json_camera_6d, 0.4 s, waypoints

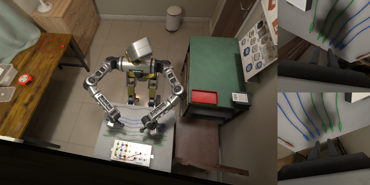R -228 246 1213, -31 41 86, -30 81 -50, 24. L 157 300 1144, 50 52 70, -3 -79 61, 24. Base. Camera 1265, -9 -46 -88
{"right": {"position": [-0.228, 0.246, 1.213], "rotation": [0.903, 0.410, 0.132, -0.296, 0.814, -0.499], "gripper": 0.024}, "left": {"position": [0.157, 0.300, 1.144], "rotation": [-0.868, 0.319, 0.380, -0.025, -0.793, 0.609], "gripper": 0.024}, "base": [0.000, 0.000, 0.000]}

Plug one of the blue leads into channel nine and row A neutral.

{"right": {"position": [-0.239, 0.251, 1.271], "rotation": [0.807, 0.384, 0.449, -0.170, 0.879, -0.446], "gripper": 0.024}, "left": {"position": [0.195, 0.302, 1.203], "rotation": [-0.696, 0.208, 0.687, 0.170, -0.882, 0.439], "gripper": 0.024}, "base": [0.000, 0.000, 0.000]}
